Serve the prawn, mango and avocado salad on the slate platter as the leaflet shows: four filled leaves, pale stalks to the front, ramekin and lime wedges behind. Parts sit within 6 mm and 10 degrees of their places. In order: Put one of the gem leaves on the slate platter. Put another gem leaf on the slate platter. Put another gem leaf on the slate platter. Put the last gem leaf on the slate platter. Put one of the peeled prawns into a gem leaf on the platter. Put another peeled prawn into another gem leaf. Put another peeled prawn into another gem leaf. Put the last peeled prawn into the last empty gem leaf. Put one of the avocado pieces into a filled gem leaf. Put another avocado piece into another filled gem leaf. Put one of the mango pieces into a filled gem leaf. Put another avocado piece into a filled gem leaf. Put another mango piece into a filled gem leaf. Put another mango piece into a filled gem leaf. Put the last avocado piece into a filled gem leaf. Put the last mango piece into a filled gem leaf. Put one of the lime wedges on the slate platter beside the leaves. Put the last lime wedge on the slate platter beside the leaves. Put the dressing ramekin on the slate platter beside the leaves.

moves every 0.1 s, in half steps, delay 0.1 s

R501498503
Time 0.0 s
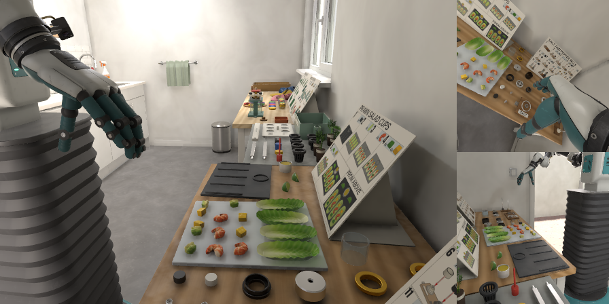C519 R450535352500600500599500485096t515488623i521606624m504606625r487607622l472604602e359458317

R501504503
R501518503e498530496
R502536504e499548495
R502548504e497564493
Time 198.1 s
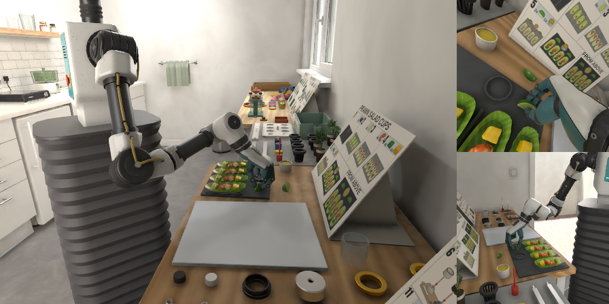C519 R522606467496600501598504482014t516531624i524560626m507560626r490541559l478541553e433573427

Rt500492500i500508500m500509500r500500502l500499502
Rt500496500m500506500r500500504l500499504
R499496502l500500503
Rr500501503l500500503
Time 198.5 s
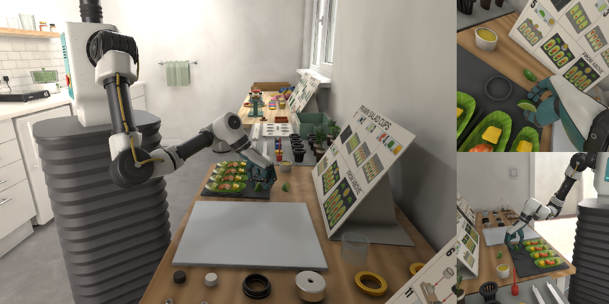C519 R522606467496600501598504482029t515525624i524568626m507569625r490541561l478540556e433573427

Rr500500502
Rr500500502
Rl501500501
R499496502r500499501
R499490502r500499501
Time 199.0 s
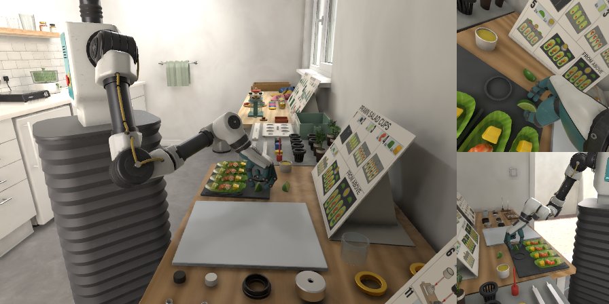C519 R522606467496600501598504482029t515525624i524569626m507569625r490541565l478540559e434573427

R499484502l500499501
R499474502r500499501
R503464502
R518448506498504499500
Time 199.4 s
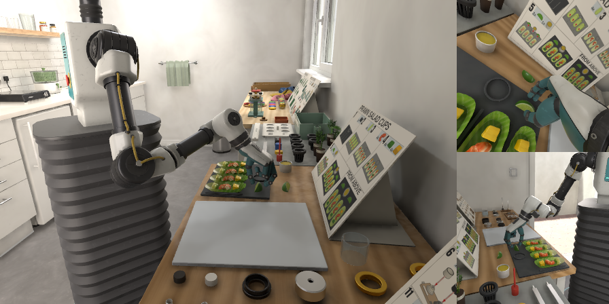C519 R522601467497600501598504482029t515525624i524569626m507569625r490540566l478539559e436571425

R538444511498508499500
R568456515499514497500
R588478517499516497500
R586490519498516496500
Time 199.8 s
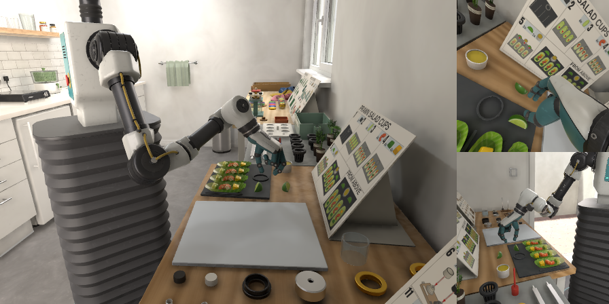C519 R535593469498600501597502474029t515525624i524569626m507569625r490540566l478539559e447573435

R569494518498514496500
R536496510
hold
hold
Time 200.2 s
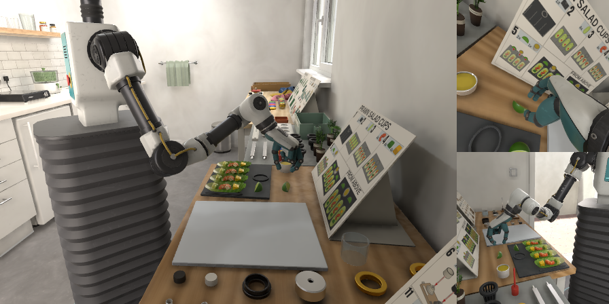C519 R544593471499600500595501468029t515525624i524569626m507569625r490540566l478539559e454573445

hold
R499502502t500499500
R499520502t500498500i500502499m499502500
R497538501
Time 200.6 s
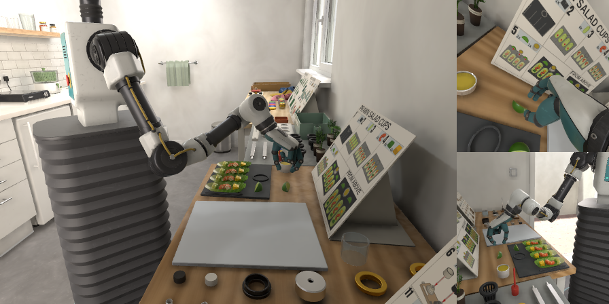C519 R544594471499600500595501469029t515525624i524569626m507569625r490540566l478539559e453574445

R497544501i500501500
R497542501
R499540502
R497538501
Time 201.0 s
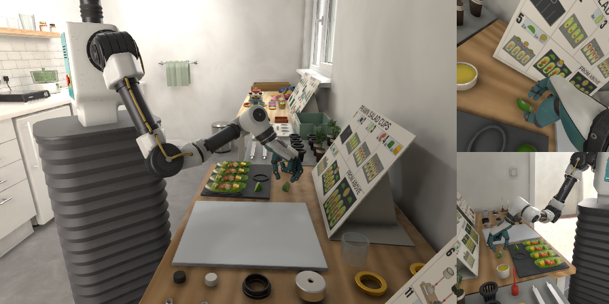C519 R544604471499600500595501469032t515524624i524570626m506571625r490540566l478539559e450575446

R497528501
R497516501
R499506502
hold
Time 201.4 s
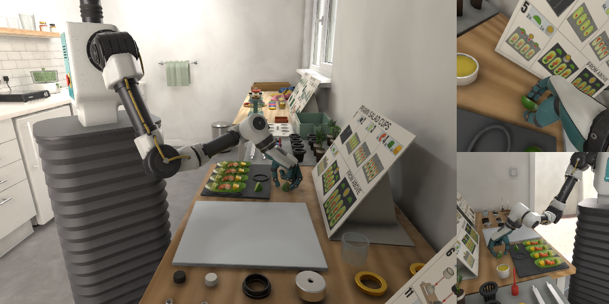C519 R544608471500600500595500469032t515524624i524570626m506571625r490540566l478539559e448576447

hold
Rt500505500i500494500m500495500
hold
Rt500505500i500494500m500495500
Rt500504500i500493500m500495500
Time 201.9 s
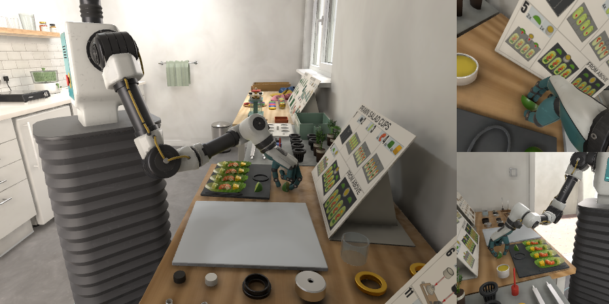C519 R544608471500600500595500468024t515528624i524566626m506566625r490540566l478539559e448576447

Rt500504500i500493500m500495500
Rt500504500i500493499m500495500
Rt500499500i500497499m500495500
Rt500503499i499496499m500499499
